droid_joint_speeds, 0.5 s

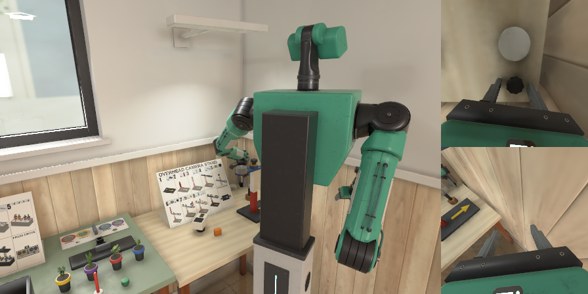R joints -36 -4 -9 138 16 -58 148, 359 -116 196, 66 39 -64, 50 -86 0, 69. L joints 41 43 -49 42 -116 67 141, 611 582 25, 0 0 -100, 51 86 0, 56. Torso joints 806. Base. Camera -896 -271 766, 80 54 -26, 56 -83 -3

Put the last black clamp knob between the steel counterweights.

[0.00, 0.00, 0.00, 0.00, 0.00, 0.00, 0.00, 0.37, 0.00, -0.02, 0.00, -0.03, 0.00, -0.01, 0.00, 0.85, 0.000, 0.000, 0.000, 0.000]
